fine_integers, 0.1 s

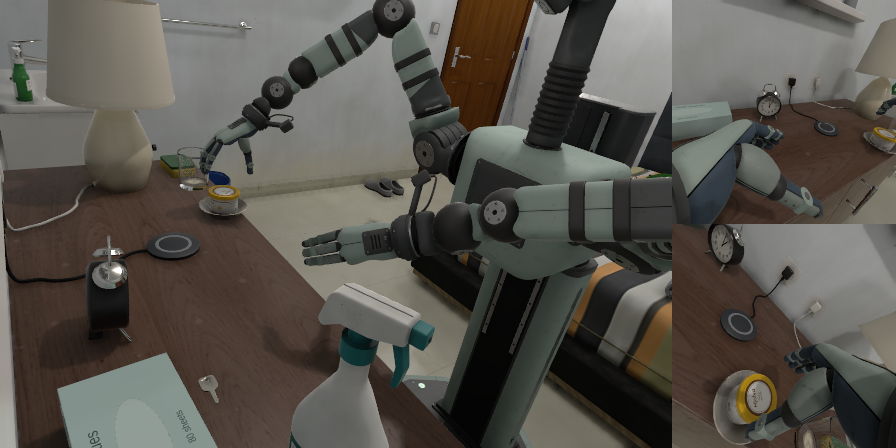R 471 -451 914, 7 3 -100, 99 -12 7, 81, tips 12 -10 103, 17 89 104, 3 90 105, -11 90 102. L 450 -59 936, -8 -82 -57, -100 9 1, 81, tips 13 11 103, 17 -87 105, 3 -89 105, -10 -90 102. Camera 837 438 1281, -55 -71 -44, -82 55 14
47122,-45118,91424,23310,20635,1147,8060,1231,-1023,10289,1748,8876,10400,347,8956,10523,-1075,8993,10215,44964,-5896,93649,15602,-16971,8056,8060,1252,1077,10310,1746,-8749,10478,319,-8938,10507,-1041,-9027,10213

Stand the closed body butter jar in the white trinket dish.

46068,-44516,94332,22283,19813,1667,8060,1238,-1029,10286,1742,8882,10397,341,8977,10520,-1002,9000,10217,44947,-5903,93664,15604,-16977,8058,8060,1258,1123,10285,1746,-8916,10461,328,-8899,10467,-1031,-8949,10261
